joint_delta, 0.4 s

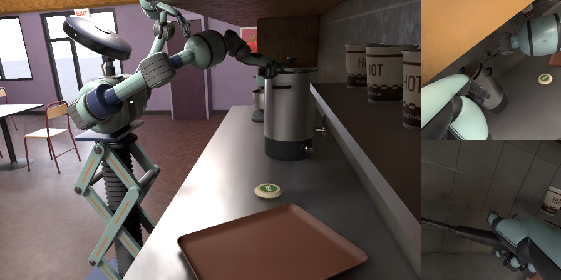R joints 116 13 -93 70 65 -81 89, 708 -34 1270, 31 17 -94, 87 -45 21, 0, tips 54 100 78, 21 39 70, 5 35 58, -12 37 48. L joints 160 32 -85 97 -59 107 -109, 301 96 1461, 0 0 -100, -100 0 0, 96, tips 15 12 123, 21 -106 124, 4 -106 125, -13 -107 122. Torso joints 419. Camera 718 -1185 1431, -20 93 -31, 98 20 -5

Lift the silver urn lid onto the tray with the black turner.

R509504499528500462534500t501500500i500502495m500503496r500502500 L501499500500501500501500
